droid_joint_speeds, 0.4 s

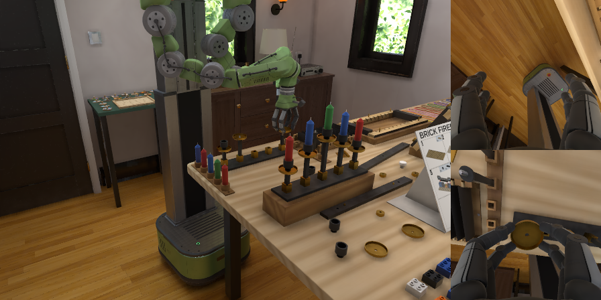R joints -49 12 50 39 135 126 -89, 412 186 128, 1 0 -100, 6 -100 1, 38, tips 20 -25 146, 18 30 146, -18 30 146, -18 -25 146. L joints 80 -47 69 88 55 -142 110, 128 465 127, 0 0 -100, 70 -71 0, 126, tips 18 74 147, 18 -74 147, -18 -74 147, -18 74 147. Torso joints 742. Base. Camera 1305 -827 599, -73 56 -40, 61 79 -2

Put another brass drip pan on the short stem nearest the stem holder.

[-0.09, -0.04, -0.06, 0.05, 0.07, -0.10, 0.04, 0.81, 0.000, 0.000, 0.000, 0.000, 0.000, 0.000, 0.000, 0.000, 0.000, 0.000, 0.000, 0.000, 0.00, 0.00, 0.00, 0.00, 0.00, 0.00, 0.00, 0.00, 0.000, 0.000, 0.000, 0.000, 0.000, 0.000, 0.000, 0.000, 0.000, 0.000, 0.000, 0.000, 0.000, 0.000, 0.000, 0.000]
